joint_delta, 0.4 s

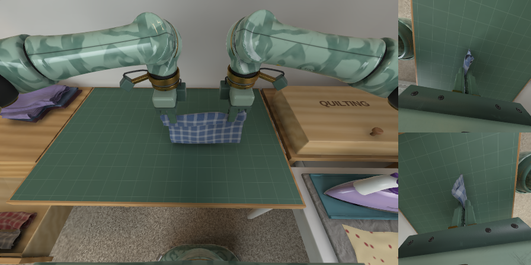R joints 104 29 -86 103 130 -115 23, 489 -95 967, 4 1 -100, -100 1 -4, 4. L joints 105 26 -88 102 129 -113 23, 486 78 964, 3 0 -100, 100 0 3, 4. Torso joints 256. Base. Head 0 52. Camera 177 0 1284, 62 0 -78, 0 -100 0

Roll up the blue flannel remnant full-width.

R561515494572551497561496 L560516496575546499562496 E500500
